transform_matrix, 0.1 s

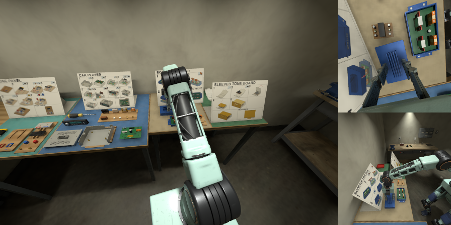R 678 -48 58, 0 1 -100, -99 15 0, 48. Base. Head -14 44. Camera 0 115 665, 70 -18 -69, -24 -97 0
matrix: -0.146 -0.989 -0.003 0.678 -0.989 0.146 0.007 -0.048 -0.007 0.004 -1.000 0.058; gripper: 0.048
base: 0.000 0.000 0.000
head: -0.245 0.767

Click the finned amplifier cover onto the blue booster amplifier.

matrix: -0.146 -0.989 -0.002 0.678 -0.989 0.146 0.007 -0.048 -0.007 0.003 -1.000 0.058; gripper: 0.008
head: -0.248 0.765
